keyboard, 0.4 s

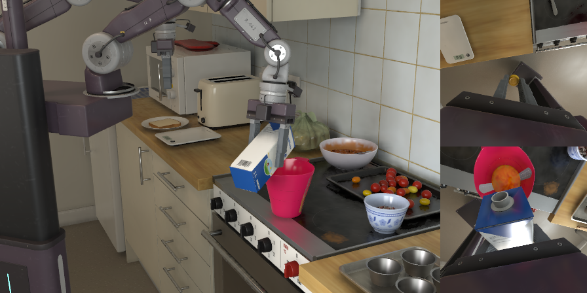R 102 458 1353, -12 98 -15, 79 0 -61, 67. L -173 348 1795, 0 100 0, 2 0 -100, 26. Camera 636, -1 30 95, 100 2 0

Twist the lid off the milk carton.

R> a4 f8 s10 k8 j7 x10 L> x26
